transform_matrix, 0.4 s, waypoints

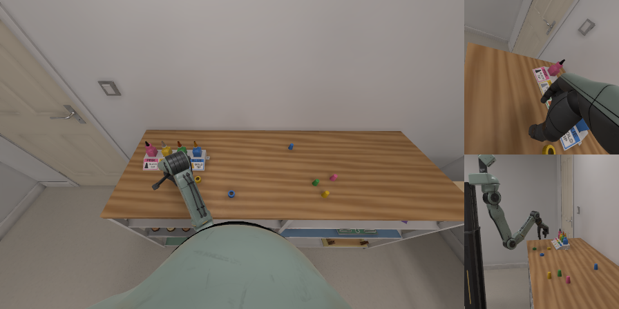R 474 327 101, 0 1 -100, 65 76 1, 39, tips 19 16 149, 20 96 150, 7 53 89, -13 49 80. Base. Head 5 50. Camera 107 6 758, 64 5 -77, 8 -100 0
matrix: -0.758 0.653 0.004 0.474 0.653 0.758 0.005 0.327 0.000 0.007 -1.000 0.101; gripper: 0.039; thumb: 0.019 0.016 0.149; index: 0.020 0.096 0.150; middle: 0.007 0.053 0.089; ring: -0.013 0.049 0.080
base: 0.000 0.000 0.000
head: 0.080 0.879

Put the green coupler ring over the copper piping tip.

matrix: -0.811 0.585 -0.004 0.393 0.585 0.811 0.000 0.241 0.003 -0.002 -1.000 0.049
head: 0.082 0.880
